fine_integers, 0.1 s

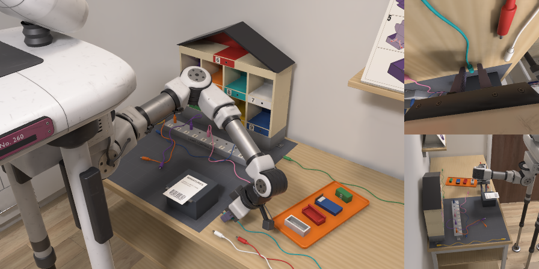R 517 -207 16, 0 58 -82, -100 -1 0, 26. Base. Camera -218 -740 865, 64 55 -53, 64 -77 -2
51678,-20675,1562,-18767,18603,5916,2625,0,0,0

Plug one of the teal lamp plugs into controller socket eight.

51671,-20679,1367,-18822,18646,5856,9,0,1,0
